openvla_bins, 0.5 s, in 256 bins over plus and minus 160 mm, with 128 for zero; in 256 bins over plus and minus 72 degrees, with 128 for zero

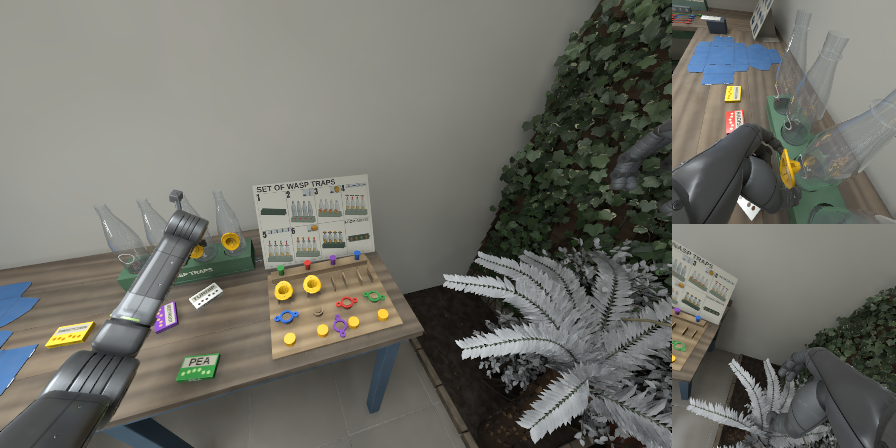R 440 -44 334, 0 81 59, 9 -59 80, 52, tips 15 13 124, 24 80 125, 7 80 125, -10 40 66, -21 39 59. L -439 76 725, 1 21 98, 93 -37 7, 34, tips 16 -14 124, 15 -80 125, 7 -45 63, -10 -43 56, -22 -42 51. Base. Head 0 36. Camera 644, 0 -81 -59

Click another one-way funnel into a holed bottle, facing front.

128 128 128 128 128 128 137 128 128 128 128 128 128 128 128 128 128 128 128 128 128 128 124 126 147 131 126 133 51 128 128 128 128 128 128 128 128 128 128 128 128 128 128 128 128 128 128 128 128
